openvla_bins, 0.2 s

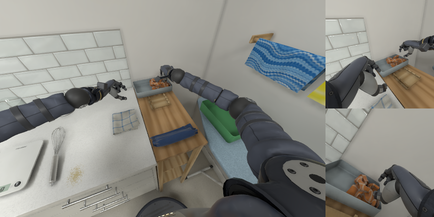R -1 -209 768, -18 23 96, -28 -94 18, 20, tips 15 23 124, 15 71 125, 6 44 74, -10 40 66, -21 39 60. L -199 -79 596, 53 29 80, 13 90 -41, 25, tips 15 -19 124, 15 -75 125, 6 -43 74, -10 -40 66, -21 -39 60. Base. Head -20 46. Camera 1444, 0 -70 -72

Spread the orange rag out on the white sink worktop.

126 127 131 129 128 128 53 128 128 128 128 128 128 128 128 128 128 128 128 128 128 128 128 128 128 128 128 128 68 128 128 128 128 128 128 128 128 128 128 128 128 128 128 128 128 128 128 128 128
